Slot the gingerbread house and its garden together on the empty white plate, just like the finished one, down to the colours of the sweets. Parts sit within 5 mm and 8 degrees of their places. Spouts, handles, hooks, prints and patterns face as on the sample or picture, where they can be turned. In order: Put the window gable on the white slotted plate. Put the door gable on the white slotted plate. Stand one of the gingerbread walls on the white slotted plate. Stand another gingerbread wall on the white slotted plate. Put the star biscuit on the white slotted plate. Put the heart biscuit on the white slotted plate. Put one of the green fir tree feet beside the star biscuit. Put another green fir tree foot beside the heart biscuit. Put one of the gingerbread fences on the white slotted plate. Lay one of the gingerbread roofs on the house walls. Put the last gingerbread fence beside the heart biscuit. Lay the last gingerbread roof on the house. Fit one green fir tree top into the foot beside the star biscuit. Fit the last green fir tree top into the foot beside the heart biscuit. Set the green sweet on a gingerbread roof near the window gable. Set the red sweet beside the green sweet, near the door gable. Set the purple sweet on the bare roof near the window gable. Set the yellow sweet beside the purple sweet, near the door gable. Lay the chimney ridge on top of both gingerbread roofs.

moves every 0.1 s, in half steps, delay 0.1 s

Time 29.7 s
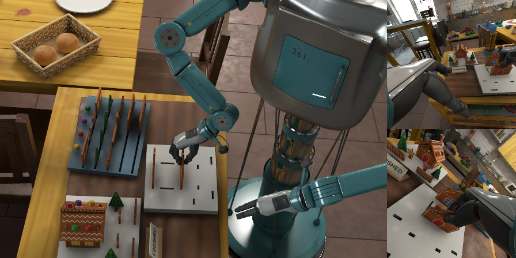C547 R522873565496600498400496502003t515537625i521555626m503556625e506786606 L573841502480587546592500539096t515512623i521394624m504394625e672787511

R500502500t500498500i500502500m500503500
Rt500498500i500503500m500503500
Rt500496500i500505500m500504500
Ri500504499m500502500
hold
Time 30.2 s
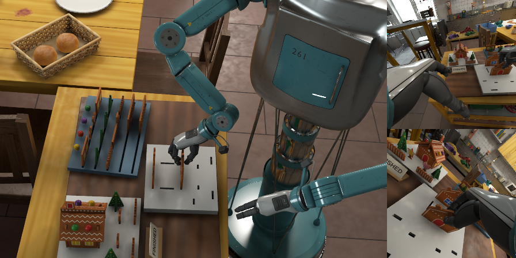C547 R522873565496600498400496502011t515534625i521560626m503561625e506786606 L573841502480587546592500539096t515512623i521394624m504394625e672787511

hold
R500490500m501500500
R500474500
R498458500
R492446503e481466508
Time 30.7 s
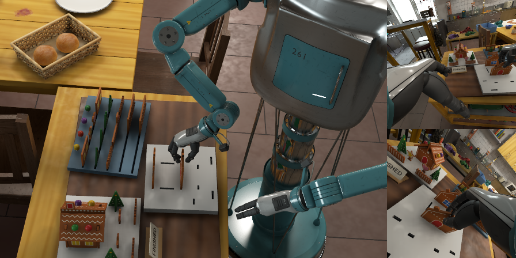C547 R522869565496600498400496502014t515533625i521561625m504561625e505784607 L573841502480587546592500539096t515512623i521394624m504394625e672787511

R474450506e475460516
R449468510e471464533
R425486514e470468547
R405498518500502498500e471470557
R395504521e475474560
